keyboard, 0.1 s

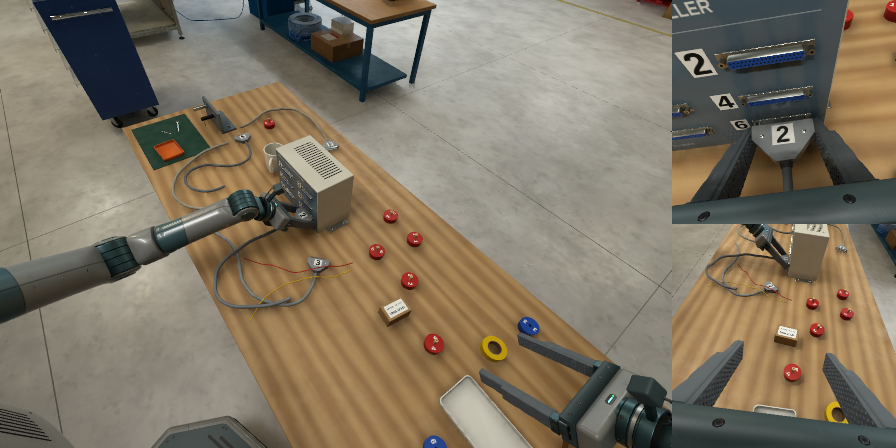R 329 582 175, -46 62 64, 82 0 58, 100. L -74 831 703, 58 68 44, 60 0 -80, 69. Camera 878, 3 77 63, 100 -4 0

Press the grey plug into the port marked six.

L> z23
